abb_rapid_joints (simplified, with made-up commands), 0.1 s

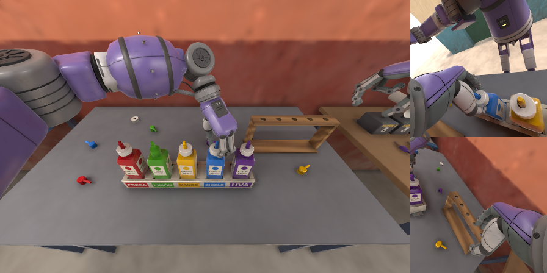R joints 138 83 -90 88 106 -76 -24, 489 -442 288, 0 -1 -100, 87 49 -1, 46, tips 15 16 124, 24 77 125, 6 77 125, -10 40 66. L joints 123 19 -95 83 132 -81 -83, 434 -32 184, 0 -1 -100, 80 60 -1, 31, tips 14 -24 124, 24 -70 125, 6 -69 126, -10 -43 56. Torso joints 404. Base. Head 0 45. Camera 177 0 486, 71 0 -71, 0 -100 0
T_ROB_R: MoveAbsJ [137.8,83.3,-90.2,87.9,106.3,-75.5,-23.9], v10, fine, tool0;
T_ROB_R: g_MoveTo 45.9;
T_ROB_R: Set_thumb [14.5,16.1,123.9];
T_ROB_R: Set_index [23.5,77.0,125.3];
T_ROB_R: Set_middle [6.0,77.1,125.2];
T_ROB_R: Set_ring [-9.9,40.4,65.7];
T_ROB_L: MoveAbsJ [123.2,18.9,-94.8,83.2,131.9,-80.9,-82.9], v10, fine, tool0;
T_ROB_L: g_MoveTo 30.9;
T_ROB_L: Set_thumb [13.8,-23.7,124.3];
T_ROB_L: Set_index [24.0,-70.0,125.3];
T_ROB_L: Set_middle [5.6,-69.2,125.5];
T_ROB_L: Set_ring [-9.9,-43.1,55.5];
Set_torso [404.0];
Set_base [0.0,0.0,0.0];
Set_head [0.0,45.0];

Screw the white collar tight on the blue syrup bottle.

T_ROB_R: MoveAbsJ [137.9,83.3,-90.1,87.9,106.4,-75.6,-23.9], v10, fine, tool0;
T_ROB_R: Set_thumb [14.1,15.8,123.9];
T_ROB_R: Set_ring [-9.9,40.2,65.5];
T_ROB_L: MoveAbsJ [122.7,9.1,-94.4,72.7,130.3,-98.5,-105.5], v500, fine, tool0;
T_ROB_L: g_MoveTo 15.6;
T_ROB_L: Set_thumb [14.4,-33.2,122.3];
T_ROB_L: Set_index [22.9,-65.4,124.2];
T_ROB_L: Set_middle [5.7,-63.4,123.5];
T_ROB_L: Set_ring [-9.9,-42.9,55.8];
Set_base [-0.2,0.2,0.0];
